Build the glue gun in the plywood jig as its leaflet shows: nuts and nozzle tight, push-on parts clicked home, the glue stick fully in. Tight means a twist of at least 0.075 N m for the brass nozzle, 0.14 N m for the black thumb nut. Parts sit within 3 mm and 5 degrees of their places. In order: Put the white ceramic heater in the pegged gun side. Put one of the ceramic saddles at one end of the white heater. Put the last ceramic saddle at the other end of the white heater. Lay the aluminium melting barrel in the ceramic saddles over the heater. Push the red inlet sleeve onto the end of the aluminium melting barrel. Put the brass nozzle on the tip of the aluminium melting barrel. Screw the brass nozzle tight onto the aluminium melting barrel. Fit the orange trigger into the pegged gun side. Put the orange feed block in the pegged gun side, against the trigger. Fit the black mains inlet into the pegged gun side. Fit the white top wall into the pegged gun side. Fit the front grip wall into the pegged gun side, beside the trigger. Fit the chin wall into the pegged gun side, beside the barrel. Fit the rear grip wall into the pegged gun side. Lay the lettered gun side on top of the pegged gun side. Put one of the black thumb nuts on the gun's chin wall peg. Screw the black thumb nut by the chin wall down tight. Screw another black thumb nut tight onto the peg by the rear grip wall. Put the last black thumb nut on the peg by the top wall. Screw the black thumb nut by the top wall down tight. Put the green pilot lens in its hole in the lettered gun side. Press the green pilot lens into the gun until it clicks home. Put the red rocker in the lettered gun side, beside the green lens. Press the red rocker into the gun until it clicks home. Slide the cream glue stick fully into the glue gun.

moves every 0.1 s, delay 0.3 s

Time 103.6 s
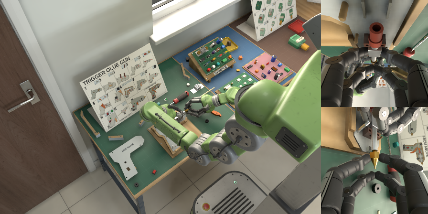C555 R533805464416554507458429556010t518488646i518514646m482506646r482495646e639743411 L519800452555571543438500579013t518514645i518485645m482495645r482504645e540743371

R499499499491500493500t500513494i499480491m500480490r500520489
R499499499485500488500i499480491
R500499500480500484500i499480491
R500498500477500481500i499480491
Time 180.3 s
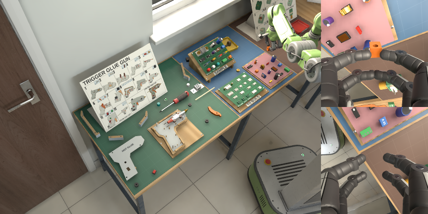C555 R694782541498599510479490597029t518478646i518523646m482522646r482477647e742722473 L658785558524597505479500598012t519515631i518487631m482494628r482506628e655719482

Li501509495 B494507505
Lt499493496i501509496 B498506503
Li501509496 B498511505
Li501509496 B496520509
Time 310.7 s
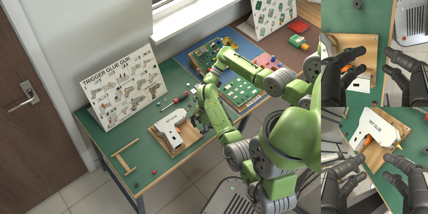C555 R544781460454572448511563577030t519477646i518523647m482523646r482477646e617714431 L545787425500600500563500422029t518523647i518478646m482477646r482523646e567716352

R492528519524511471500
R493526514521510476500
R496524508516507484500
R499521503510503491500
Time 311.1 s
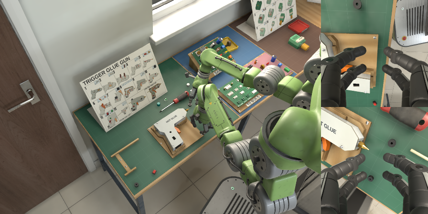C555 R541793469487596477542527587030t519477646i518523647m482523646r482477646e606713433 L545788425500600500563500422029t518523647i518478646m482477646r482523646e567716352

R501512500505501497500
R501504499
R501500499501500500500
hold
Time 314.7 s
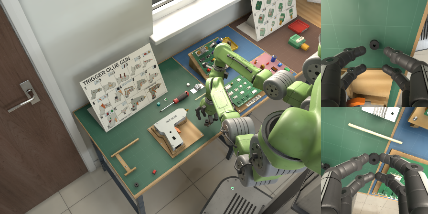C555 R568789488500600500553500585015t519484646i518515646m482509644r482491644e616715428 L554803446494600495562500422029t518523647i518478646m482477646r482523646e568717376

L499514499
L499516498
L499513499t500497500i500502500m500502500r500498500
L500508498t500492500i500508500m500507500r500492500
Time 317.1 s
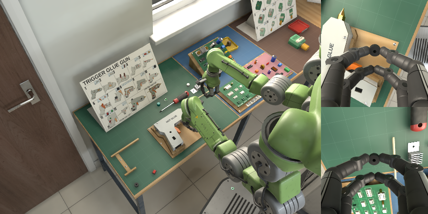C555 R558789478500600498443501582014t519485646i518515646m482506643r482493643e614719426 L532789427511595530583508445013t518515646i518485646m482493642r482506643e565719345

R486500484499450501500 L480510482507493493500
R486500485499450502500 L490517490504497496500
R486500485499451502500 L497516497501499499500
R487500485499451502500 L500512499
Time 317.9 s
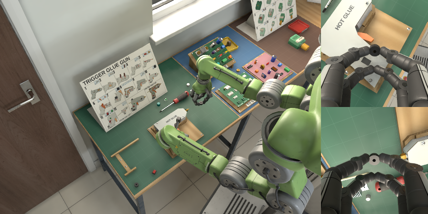C555 R545789465500600497416498445013t519485646i518515646m482506643r482494643e610723423 L517795415520585549592500462013t518515646i518485646m482493642r482506643e563723337

R486500485500450503500 L501503499
R486500485500451503500
R486500485499451503500
R485499485499450503500
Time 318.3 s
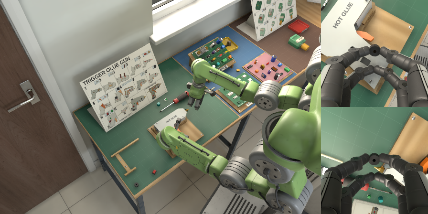C555 R539789458499600496474496404013t519485646i518515646m482506643r482494643e607725422 L517796415520585549592501462013t518515646i518485646m482493642r482506642e563723337

R486500485500450503500
R486500485500451503500
R486499485500452503500
R487499486500454503500
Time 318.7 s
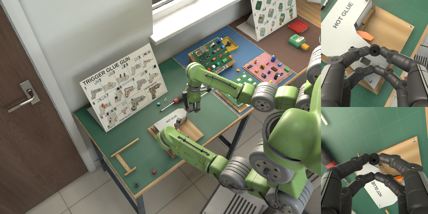C555 R533790452499600494544495410013t519485646i518515646m482506643r482494643e603726422 L517796415520585549592501462013t518515646i518485646m482494642r482506642e563723337

R489499488500459503500
R490500490500465503500
R493500491500472502500
R494499493500479502500
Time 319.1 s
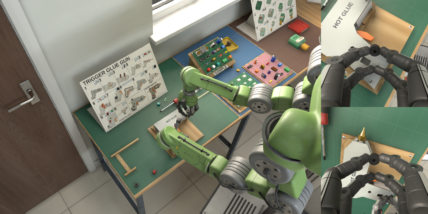C555 R528789447499600494590498456013t519485646i518515646m482506643r482494643e599727421 L517796415520585549592501462013t518515646i518485646m482494642r482506642e563723337

R497499496500488501500
Rt500508497i500488495m500497499r500503499
R501500500500499500500t500505499i500492498m500501501r500499501
Rt500504499i500494498m500503501r500497501
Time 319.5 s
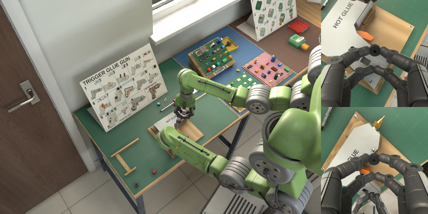C555 R525789444499600494599500487013t519485646i518515646m482506643r482494643e598728420 L517796415520585549592501462013t518515646i518485646m482494642r482506642e563723337

Rm500502501r500498501
R500500500
R500506501499500500500
R501512502
R501513502
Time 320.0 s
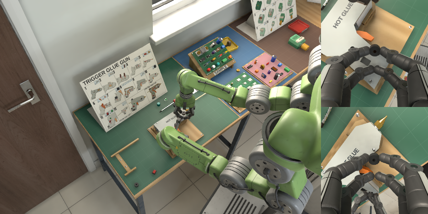C555 R525790444499600494599500488015t519485646i518515647m482508644r482491644e598728420 L517796415520585549592501462013t518515646i518485646m482494642r482506642e563723337

R501510501
R501506500
R501503500
R500501500
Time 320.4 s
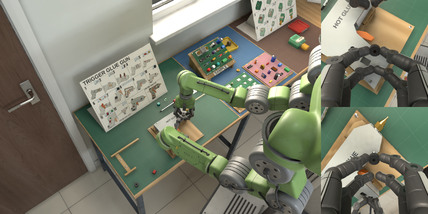C555 R525794444499600492599500488015t519485646i518515647m482509644r482491644e597729421 L517796415520585549592501462013t518515646i518485646m482494642r482506642e563723337

R500501500
hold
R501501499
hold
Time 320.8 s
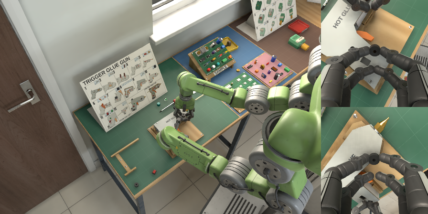C555 R525796445499600493599500488015t519485646i518515647m482509644r482491644e597729421 L517796415520585549592501462013t518515646i518485646m482494642r482506642e563723337

R500501500
hold
hold
hold
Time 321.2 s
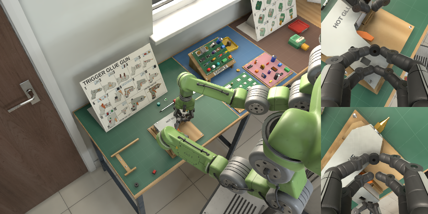C555 R525796444499600493599500488015t519485646i518515647m482509644r482491644e597729421 L517796415520585549592501462013t518515646i518485646m482494642r482506642e563723337

R500501500500508500500
R499501500500517500500
R498501501500527500500
R497501501500535500500t500506498i500492497m500499499r500501499
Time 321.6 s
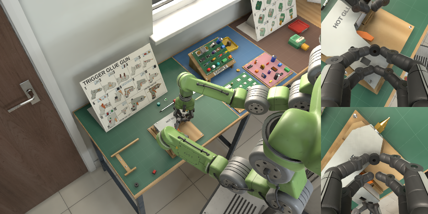C555 R525796445499600493599500484015t519485646i518515647m482509644r482491644e597729421 L517796415520585549592501462013t518515646i518485646m482494642r482506642e563723337

R496501503500546500500t500507498i500490497m500497499r500503499
R496501504500554500500t500508497i500489496m500496498r500504498
R496501505500558501500t500509496i500487495m500495498r500505498
R497501505500559501500t500509496i500485494m500495498r500505498
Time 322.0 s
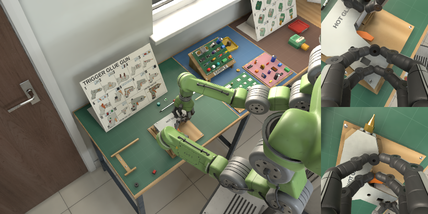C555 R523797445496600494579500438014t518485646i518515646m482508644r482492644e598729421 L517796415520585549592501462013t518515646i518485646m482494642r482506642e563723337

R499501506500559500500m500494498r500506498
R500501506500559500500
R501501506500559500500
R503500506500559500500
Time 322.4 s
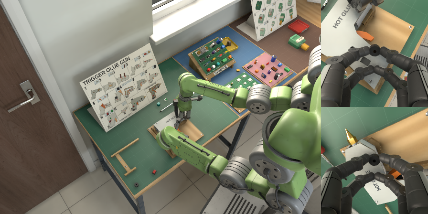C555 R522797448492600500506500400013t518486646i518515646m482506643r482494643e598727421 L517796415520585549592501462013t518515646i518485646m482494642r482506642e563723337

R504500505500559500500
R505501504500559500500
R506501503500559500500
R507501502500559500500
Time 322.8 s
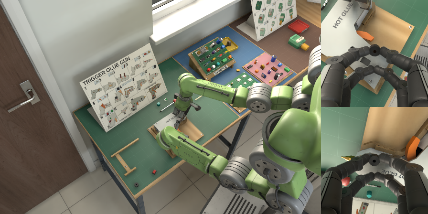C555 R523797451495600505429500430013t518486646i518515646m482506643r482494643e598725420 L517796415520585549592501462013t518515646i518485646m482494642r482506642e563723337

R507501501500559500500
R507501499500559500500
R507501498500559500500
R507500497500559500500
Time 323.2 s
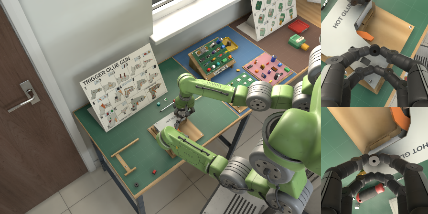C555 R526797452500600507400500507013t518486646i518514646m482506643r482494643e597722421 L517796415520585549592501462013t518515646i518485646m482494642r482506642e563723337

R506500495500559500500
R505501494500559499500
R503501494500559499500
R502501493500559500500
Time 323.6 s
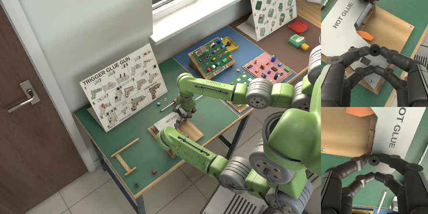C555 R528797450505600504440500580013t518486646i518514646m482506643r482494643e596718421 L517796415520585549592501462013t518515646i518485646m482494642r482506642e563723337

R501501493500559500500
R500501493500559500500
R498501493500559500500
R497501494500555500500
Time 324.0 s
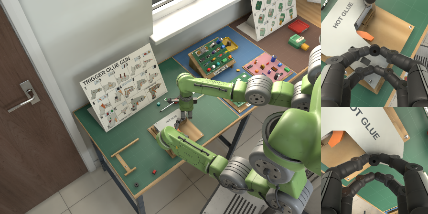C555 R529797448507600498520500598013t518486646i518514646m482506643r482494643e594714422 L517796415520585549592501462013t518515646i518485646m482494642r482506642e563723337

R498500496499535500500
R500500498499514500500
hold
hold
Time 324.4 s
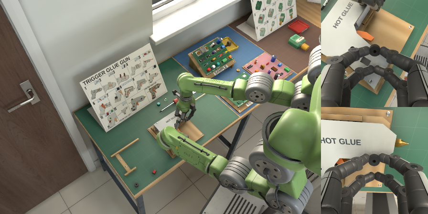C555 R528797446504600495578500562013t518486646i518514646m482506643r482494643e594711422 L517796415520585549592501462013t518515646i518485646m482494642r482506642e563723337

hold
Ri499488496m500495498r500505498
R501500500500496500500t500504498i500494498m500498499r500502499e500506500 Le500500500
R503498501500476500500t500499500i500500499m500501500r500499500
R506497502501455500500t500499500i500501500
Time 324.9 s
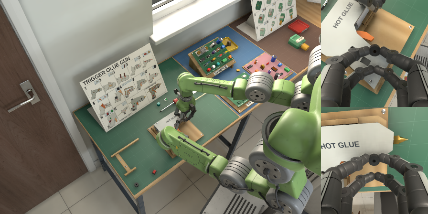C555 R528797445504600494581501558013t518486646i518514646m482506643r482494643e594711422 L517796415520585549592501462013t518515646i518485646m482494642r482506642e563723337

R506497505501443500500t500499500i500501500m500502500r500498500
R504498507500441500500t500498500i500502500m500502500r500498500
R502499508500441500500t500497500i500503500m500504500r500496500
R500499508500441500500t500495500i500505500m500510502r500490502
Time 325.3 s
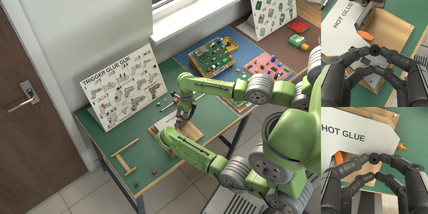C555 R530796447506600497540500592017t519483646i518516646m482508644r482492644e595714421 L517796415520585549592501462013t518515646i518485646m482494642r482506642e563723337

R498500507500440500500t500497500m500511502r500490502
R496499507500441500500m500509502r500491502
R495500506500441500500
R494499505500441500500m500503501r500497501
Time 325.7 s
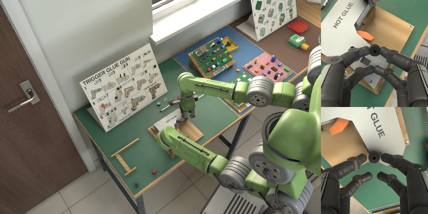C555 R530796450507600502467500594025t519479646i518520646m482514645r482486645e596716421 L517796415520585549592501462013t518515646i518485646m482494642r482506642e563723337

R493499503500441500500
R492500501500441501500
R492500500500440501500
R493500498500441500500
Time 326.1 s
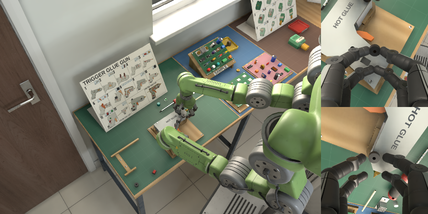C555 R527796452502600506404500526027t519479646i518522646m482521646r482479646e596720421 L517796415520585549592501462013t518515646i518485646m482494642r482506642e563723337

R493499496500441500500
R494500495500441500500
R495500494500440500500
R496499493500440501500
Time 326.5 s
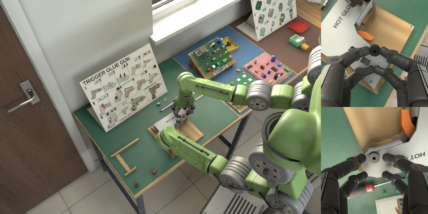C555 R524796452497600506411500454027t519479646i518522646m482521646r482479646e597722421 L517796415520585549592501462013t518515646i518485646m482494642r482506642e563723337

R498499492500441501500
R500500491500441500500
R501499491500441500500
R504500492500441500500
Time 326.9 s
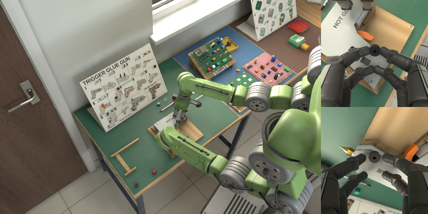C555 R521796449493600500488500401027t519479646i518522646m482522646r482479646e597725421 L517796415520585549592501462013t518515646i518485646m482494642r482506642e563723337

R505500493500441500500
R507500494500441500500t500502500i500498500m500498500r500502500
R507499495500441501500t500507500i500492500m500492500r500504500
R508500496500445500500i500491500m500496500r500504500
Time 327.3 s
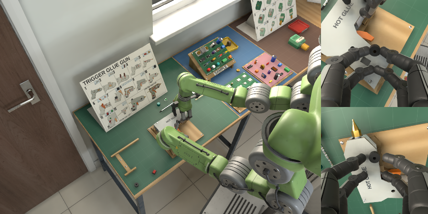C555 R522796446495600496559500419027t519479646i518522646m482522646r482479646e597726421 L517796415520585549592501462013t518515646i518485646m482494642r482506642e563723337

R505500498500465500500i500496500m500495500r500504500
R501500500500490500500t500499500i500501500m500495500r500504500
R497500501500522500500r500504500
R495500502500547500500t500501500i500497500m500499500r500501500
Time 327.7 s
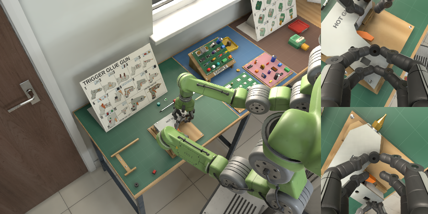C555 R525796444499600493599500486016t519484647i518516647m482517646r482482646e598728421 L517796415520585549592501462013t518515646i518485646m482494642r482506642e563723337

R494500503500559500500t500505499i500492498m500496498r500505498
R494499505500561500500t500509497i500487495m500491496r500509496
R495500507500561500500t500510496i500486494m500489495r500511495
R497499508500561500500m500493497r500507497
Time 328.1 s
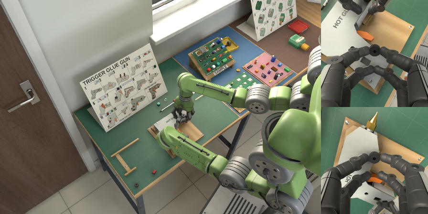C555 R523796445496600494580500440016t519484647i518516647m482512646r482486646e597727421 L517796415520585549592501462013t518515646i518485646m482494642r482506642e563723337

R499499508500560500500t500510497i500486495m500495498r500505499
R500499508500560500500
R502499508500561500500r500505498
R504499507500561500500
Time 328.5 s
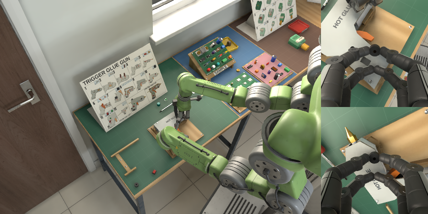C555 R521796448493600499504500400014t519485646i518515646m482506643r482493643e597725421 L517796415520585549592501462013t518515646i518485646m482494642r482506642e563723337

R506499506500561500500
R507499505500561500500 Lt500491497i499514495m500504499r500495498
R508500503500561500500
R509500502500561500500
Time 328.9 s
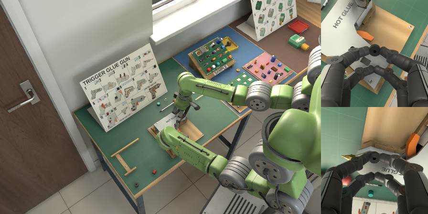C555 R523796451495600505426500433014t519485647i518515647m482506643r482493643e597722421 L517796415520585549592501462013t518515646i518485646m482494642r482506642e563723337

R509499500500561500500
R509499498500561499500
R508499496500561499500
R507499495500561500500
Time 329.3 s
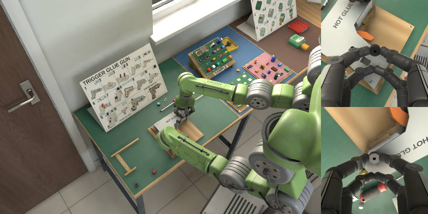C555 R526796452500600507400499503014t519485647i518515647m482506643r482493643e597720421 L517796415520585549592501462013t518515646i518486646m482494642r482506642e563723337

R506499493500561500500
R504500492500561500500
R502500492500561500500
R501499491500561500500
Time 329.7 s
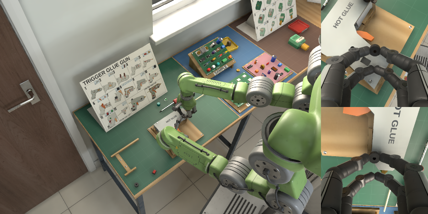C555 R529796450506600503448500585014t519485647i518515647m482506643r482493643e596715421 L517796415520585549592501462013t518515646i518486646m482494642r482506642e563723337

R499499491500561500500
R497499492500561500500
R495499493500561500500
R495499494500557500500
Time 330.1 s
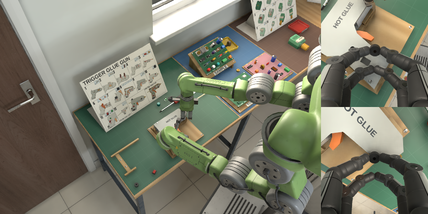C555 R530796447507600498522500597014t518485647i518515647m482506643r482493643e595712422 L517796415520585549592501462013t518515646i518486646m482494642r482506642e563723337

R497499497500536500500
R499500499500514500500
Rt500508496i500488495m500497499r500502499
Rt500505498i500492498m500501501r500498501e507521497
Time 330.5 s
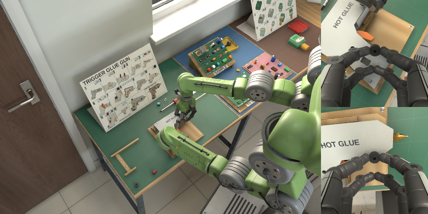C555 R528796444503600494587500550014t518485647i518515647m482506643r482493643e594709422 L517796415520585549592501462013t518515646i518486646m482494642r482506642e563723337

Ri500494498m500502501r500497501
Rt500505498
R501499500t500503499i500496499r500499500
Rt500501500i500499500m500499500r500502500e502504499
R502499501500487500500t500499500i500501500m500500499r500501500
R504499503500464500500t500499500i500502500m500501500r500499500
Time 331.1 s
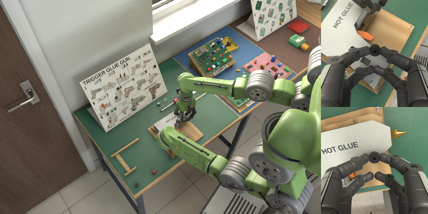C555 R528796444503600494589500545015t518485647i518516647m482508644r482491644e594708422 L517796415520585549592501462013t518515646i518486646m482494642r482506642e563723337

R506499505500447500500t500498500m500503500r500497500
R506500506500440500500t500497500i500503500r500497500
R504499508500439500500t500494499i500505499m500510501r500491501
R502500508500439500500t500496500m500511502r500491502
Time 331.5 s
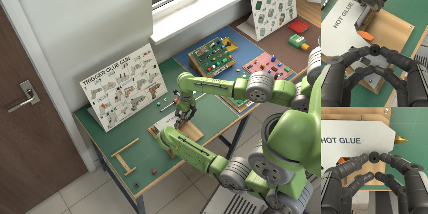C555 R529796446506600496561500579019t518483647i518518647m482508644r482490644e594711422 L517796415520585549592501462013t518515646i518486646m482494642r482506642e563724337

R500500508500440500500t500498500m500509502r500492502
R499500508500440500500i500501500m500506501r500495501
R497499508500439501500
R495500506500439500500r500498500
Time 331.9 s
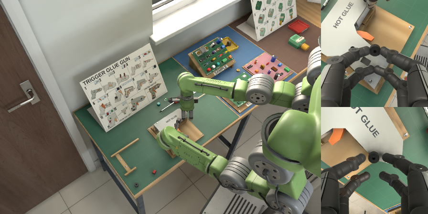C555 R530796449507600501478500598029t518478647i518522646m482519646r482481646e595714422 L517796415520585549592501462013t518515646i518486646m482494642r482506642e563724337

R493499504500439500500
R492499503500439500500
R492500502500439501500
R492500500500440501500
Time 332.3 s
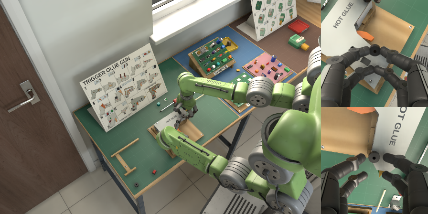C555 R527796452503600506411500546029t518478647i518522647m482522646r482478646e596717421 L517796415520585549592501462013t518515646i518486646m482494642r482506642e563724337

R493500498501440500500
R493499496501439500500
R494499494500439500500
R495500493500440500500
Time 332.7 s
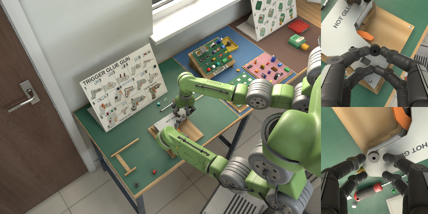C555 R524796452497600506408500461029t518478647i518522647m482522646r482478646e597721421 L517796415520585549592501462013t518515646i518486646m482494642r482506642e563724337

R497500492500439500500 Li499513495r500496499
R499500491500439500500
R500499491500439500500
R502500492500439500500
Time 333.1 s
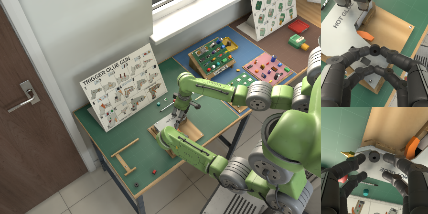C555 R521796449493600502472500404029t518478647i518522647m482522646r482478646e597723421 L517796415520585549592501462013t518515646i518486646m482494642r482506642e563724337

R504499492500440500500
R506499493500440500500
R507500494500439500500t500506500i500495500m500495500r500505500
R508500496500439500500i500490500m500490500r500510500
